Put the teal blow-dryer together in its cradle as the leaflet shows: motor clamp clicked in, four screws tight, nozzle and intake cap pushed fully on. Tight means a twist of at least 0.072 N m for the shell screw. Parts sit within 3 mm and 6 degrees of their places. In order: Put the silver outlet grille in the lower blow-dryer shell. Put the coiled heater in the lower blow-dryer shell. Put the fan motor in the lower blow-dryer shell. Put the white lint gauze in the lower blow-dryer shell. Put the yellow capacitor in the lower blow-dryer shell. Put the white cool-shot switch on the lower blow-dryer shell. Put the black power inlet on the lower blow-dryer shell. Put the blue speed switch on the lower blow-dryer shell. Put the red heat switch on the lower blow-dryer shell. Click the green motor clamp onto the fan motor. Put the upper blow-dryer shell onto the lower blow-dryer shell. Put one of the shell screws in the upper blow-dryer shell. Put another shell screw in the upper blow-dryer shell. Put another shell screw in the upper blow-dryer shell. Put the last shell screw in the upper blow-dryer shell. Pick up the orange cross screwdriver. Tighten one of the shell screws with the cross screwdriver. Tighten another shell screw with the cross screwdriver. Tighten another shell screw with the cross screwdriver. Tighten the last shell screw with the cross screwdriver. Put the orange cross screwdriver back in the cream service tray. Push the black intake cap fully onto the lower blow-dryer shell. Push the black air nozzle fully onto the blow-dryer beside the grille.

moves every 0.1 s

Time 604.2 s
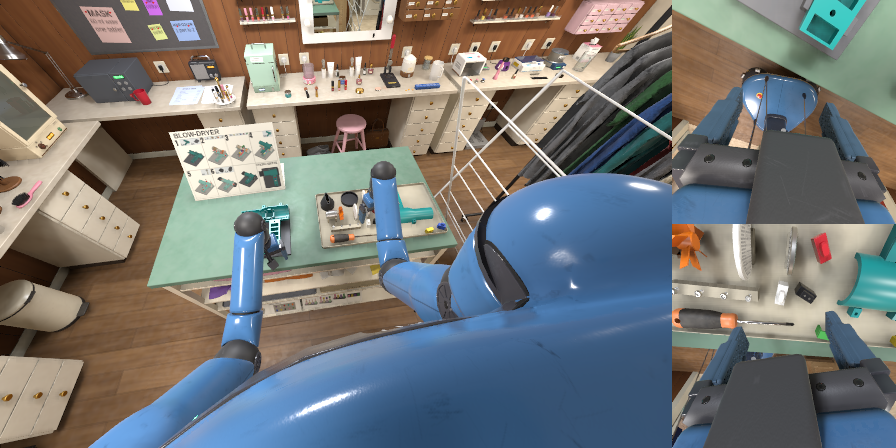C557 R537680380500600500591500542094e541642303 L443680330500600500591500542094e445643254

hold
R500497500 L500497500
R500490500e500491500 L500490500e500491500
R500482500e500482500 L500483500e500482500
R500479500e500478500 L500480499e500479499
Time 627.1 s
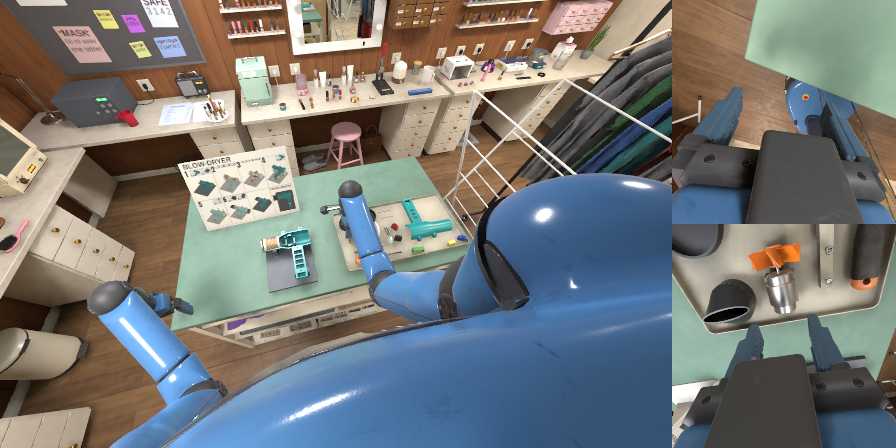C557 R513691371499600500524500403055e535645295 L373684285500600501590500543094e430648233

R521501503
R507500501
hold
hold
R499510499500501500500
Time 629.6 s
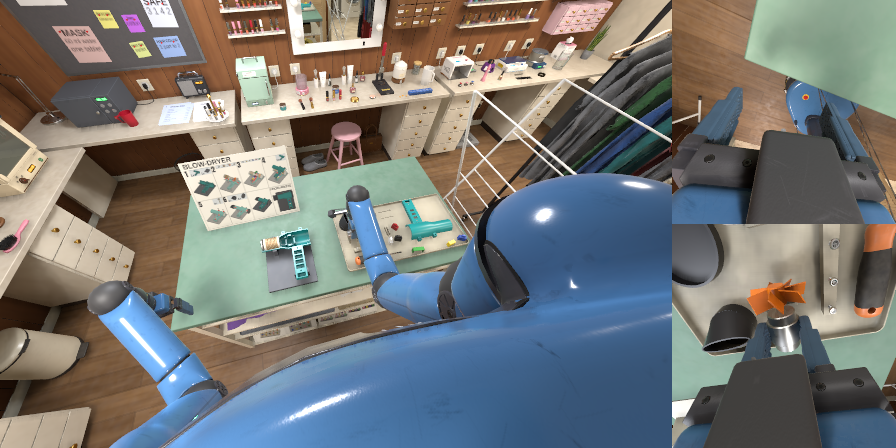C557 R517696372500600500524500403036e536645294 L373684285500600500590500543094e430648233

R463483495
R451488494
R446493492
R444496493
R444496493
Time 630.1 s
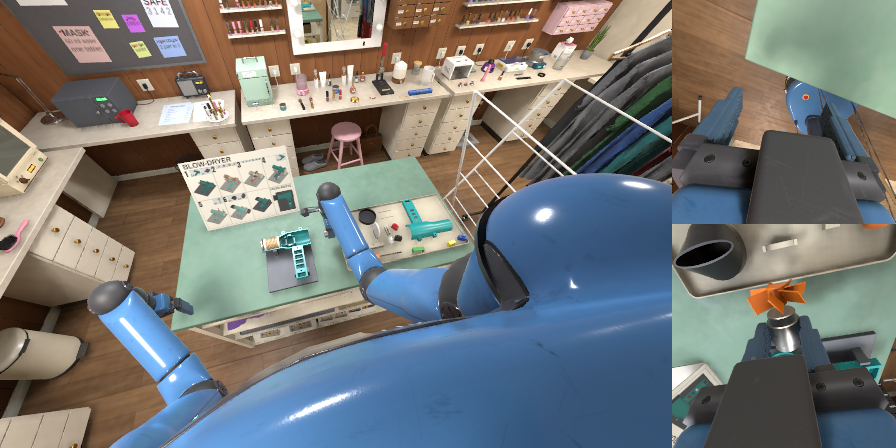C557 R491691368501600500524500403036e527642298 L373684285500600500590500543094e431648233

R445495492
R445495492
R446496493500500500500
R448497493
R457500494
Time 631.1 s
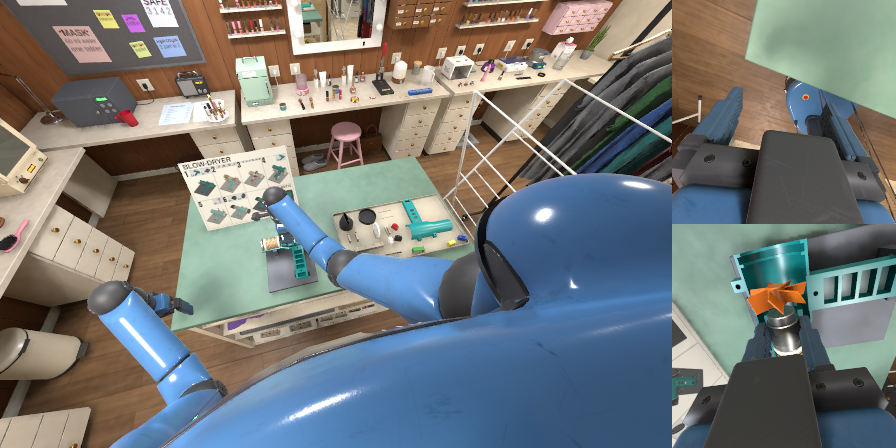C557 R452690363501600500524500403036e507632305 L373684285500600500590500543094e430648233

hold
R500502500
R500504500
R501505500
R501504500
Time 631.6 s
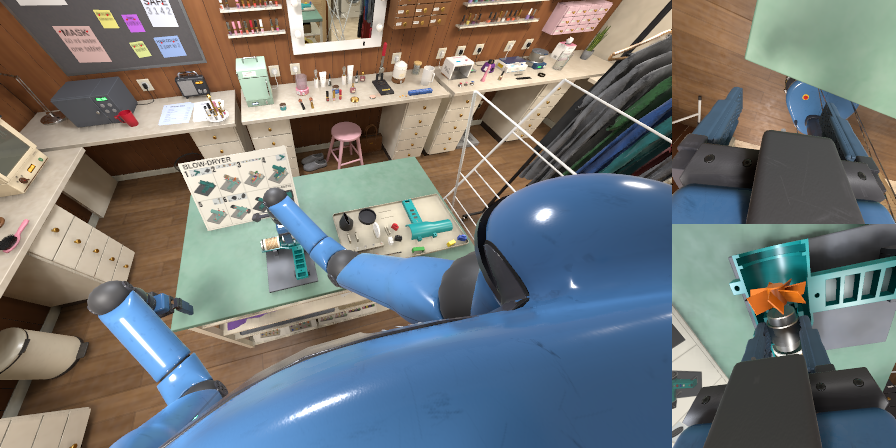C557 R452692363501600500524500403036e507632305 L373684285500600500590500543094e431648233

R501504500
R500505500
R500505500
R500504499
R500504499
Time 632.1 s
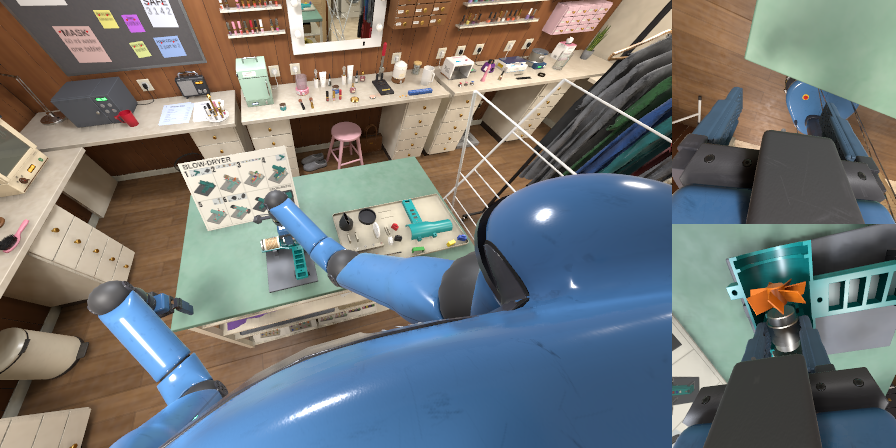C557 R452695363501600500524500403036e507632305 L373684285500600500590500543094e430648233

R500505500
R500504500
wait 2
R500500500500500500510
R500500500500500500507
hold
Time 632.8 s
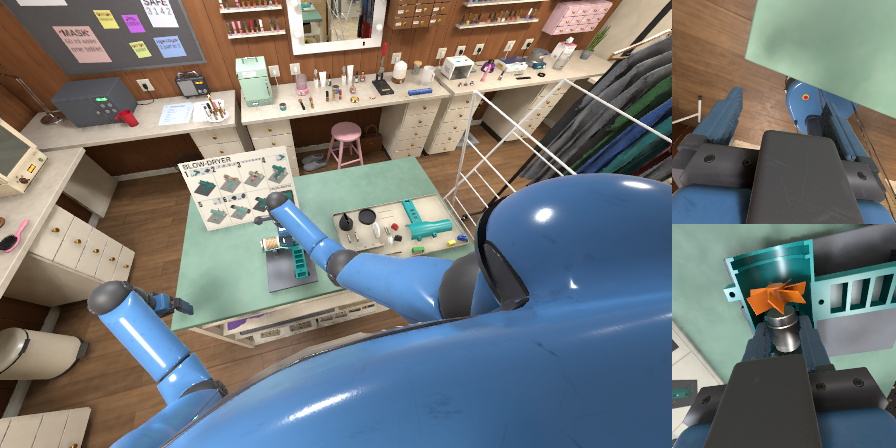C557 R452697363500600500524500403036e506632305 L373684285500600500590500543094e430648233

hold
hold
hold
R501497500
R501486500
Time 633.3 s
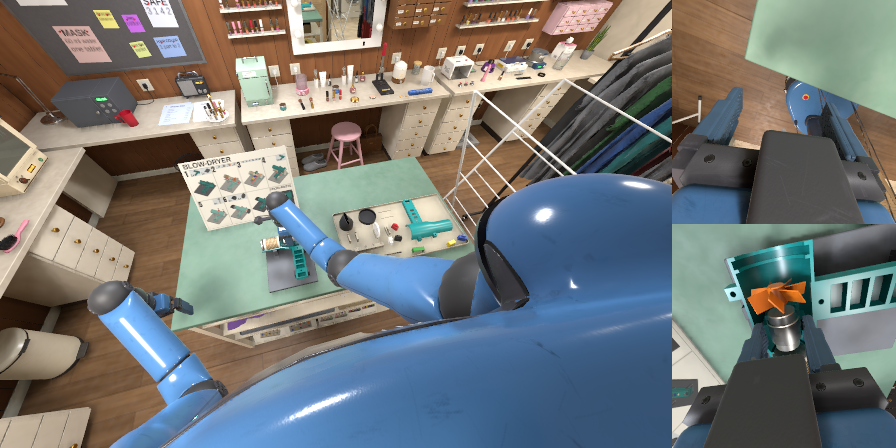C557 R452695363500600500524500403043e507632305 L373684285500600500590500543094e430648233

R506476500500498500482
R521478503500490500500
R538486506500482500500
R550493508499476500500
R555498509499473499500
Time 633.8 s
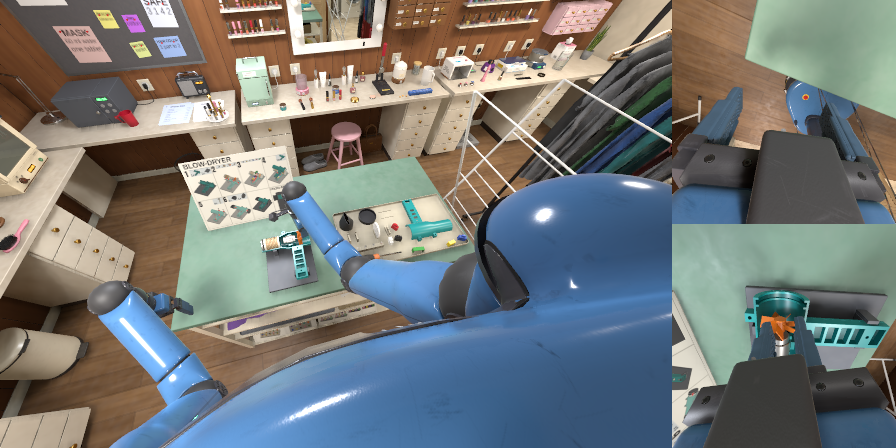C557 R473687367500600500557500418025e518638302 L373684285500600501590500543094e430648233

R557500509500472499500
R557501509500472500500
R556501509500472500500
R556501509500472499500
R556501509500472499500
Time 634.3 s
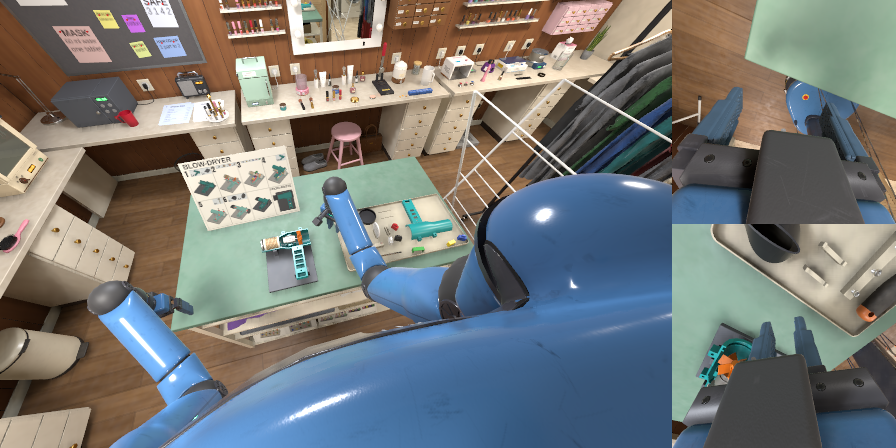C557 R501687372500600500589500454025e530643299 L373684285500600501590500543094e430648233

R556501509500472500500
R556500510500472500500
R556500509500472499500
R556501509500473499500
R553501509500474499500
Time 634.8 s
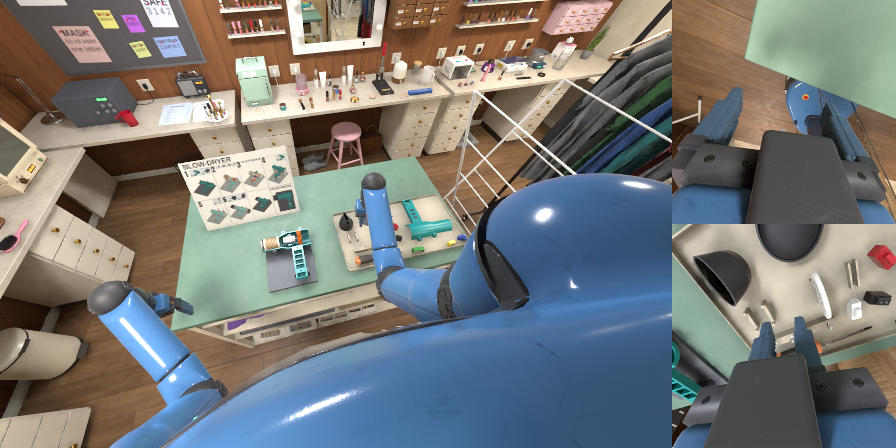C557 R532688377499600500600501505025e540644298 L373684285500600501590500543094e430648233

R543500507500478499500
R532500505500484499500
R517500503500492499500
hold
hold
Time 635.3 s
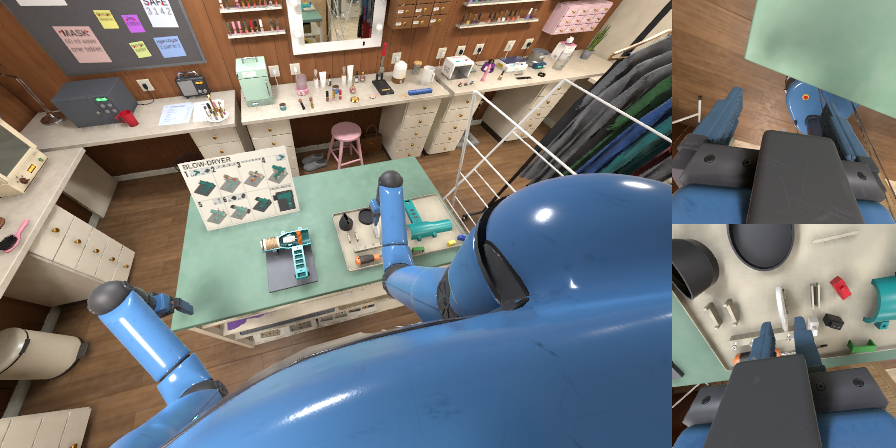C557 R544688379500600500597500525025e544643300 L373684285500600500590500543094e430648233

hold
hold
R500510500500499500500
R500520500
R499522500
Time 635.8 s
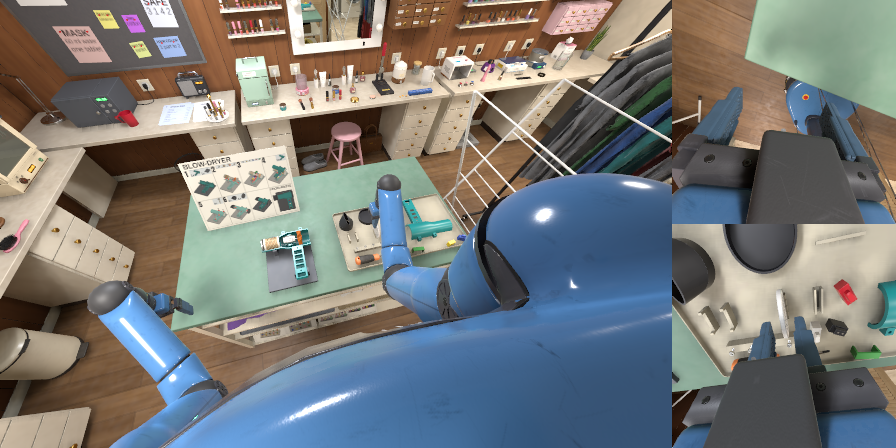C557 R544694379500600500597500525025e544643300 L373684285500600500590500543094e430648233

R499519500
R500512499
hold
hold
R500499500500500500474
hold
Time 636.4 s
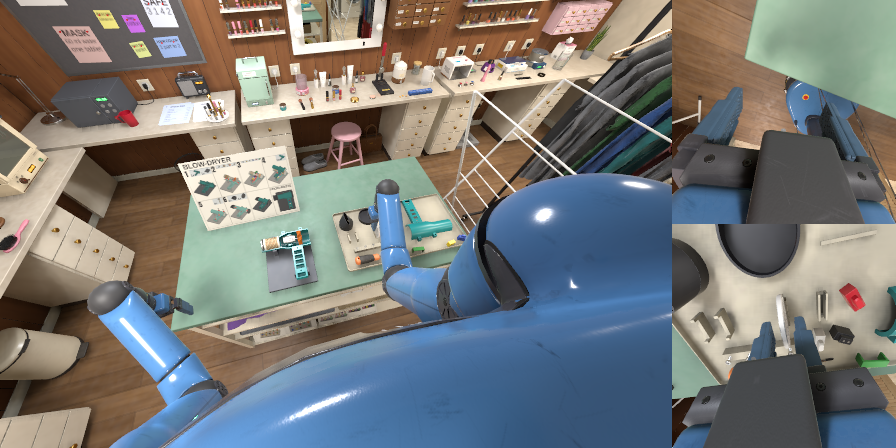C557 R544698379500600500597500525025e544644299 L373684285500600500590500543094e430648233

R500500500
hold
hold
hold
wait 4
R501499500
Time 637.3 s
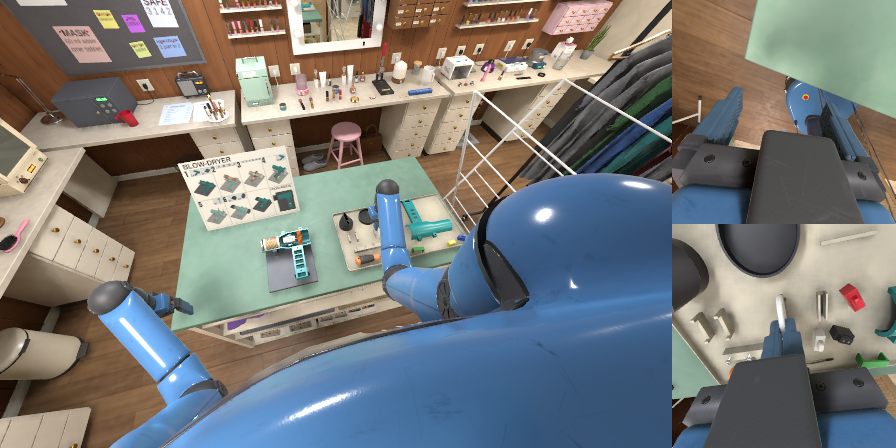C557 R544698379500600500597500525005e544644299 L373684285500600500590500543094e430648233

hold
hold
R500486500
R497474499
R483474497
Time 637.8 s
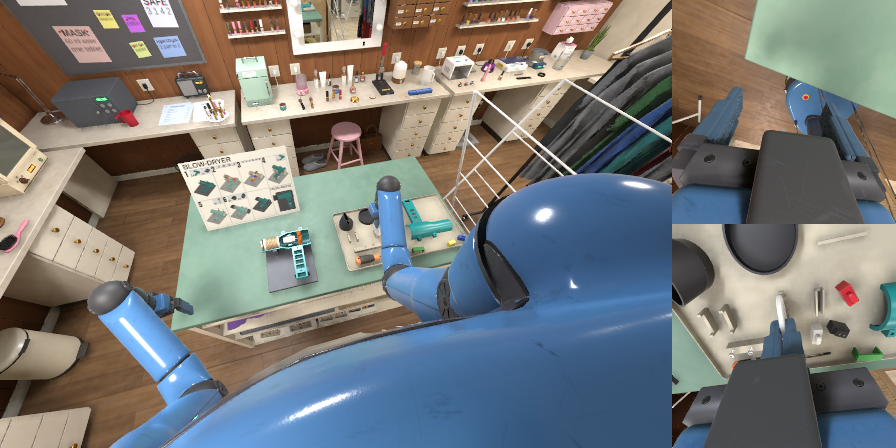C557 R543692379500600500597500525005e543643299 L373684285500600500590500543094e430648233

R467480495
R454486493
R446490492
R444493492
R444495491
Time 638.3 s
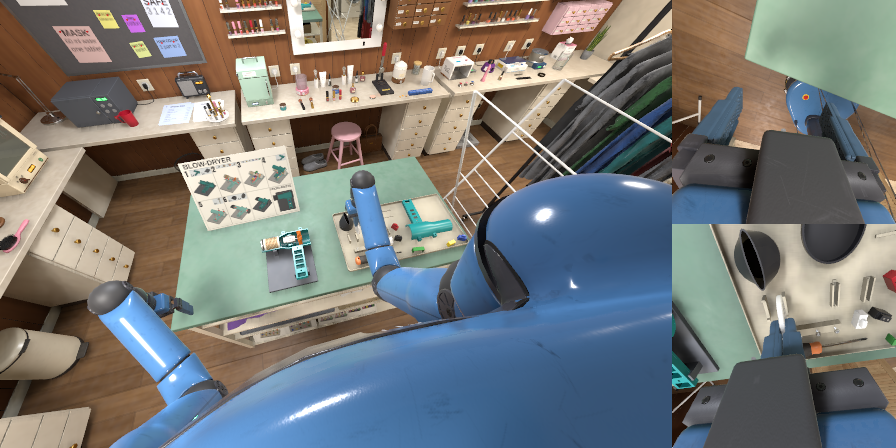C557 R518684375501600500597499525005e536643299 L373684285500600500590500543094e430648233

R444495491500501501500
R444494492
R444495492
R444496492
R447497492
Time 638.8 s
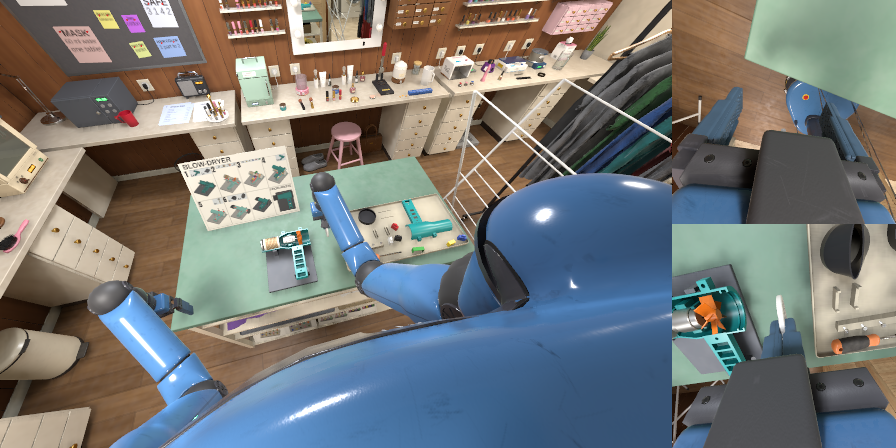C557 R487682370501600500597499525005e524640302 L373684285500600500590500543094e430648233

R453501493
R466509494
R480515496
R492510499
R499503500
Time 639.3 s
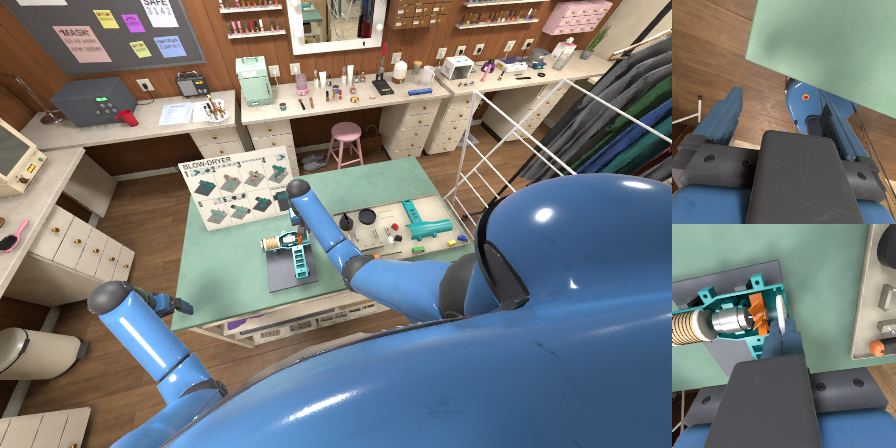C557 R471686367501600500597500524005e517637303 L373684285500600500590500543094e431648233

hold
hold
R500500500
R499502500500500499500
R499504501500501499500
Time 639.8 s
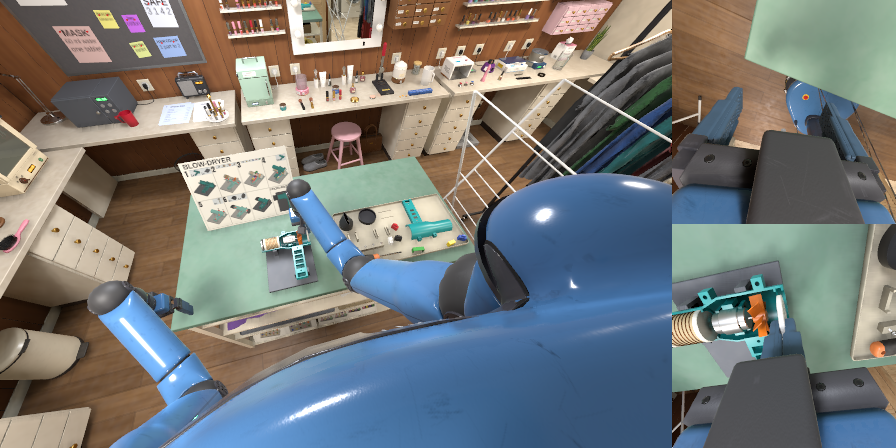C557 R470687367501600500597499524005e516637303 L373684285500600500590500543094e430648233

R500505502
R500505502501500499500
R500505500
R500505499
R501505500
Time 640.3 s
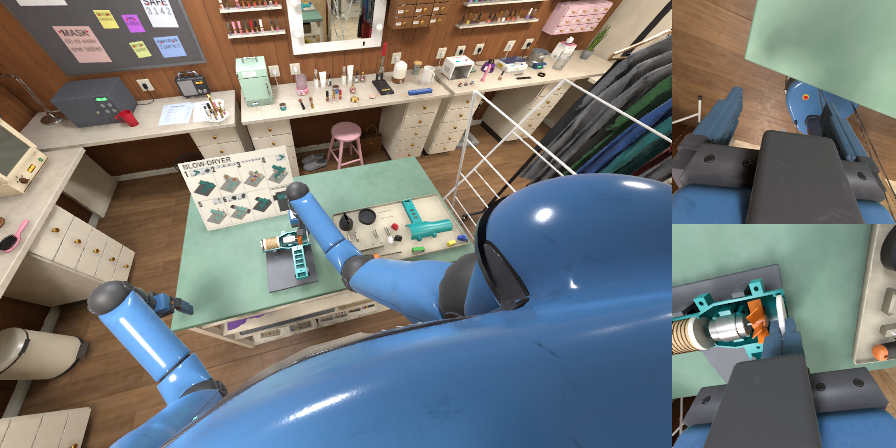C557 R470690368502600500597498524005e516637303 L373684285500600500590500543094e430648233

R500505500
R500506500
R500506500
R501504500
hold
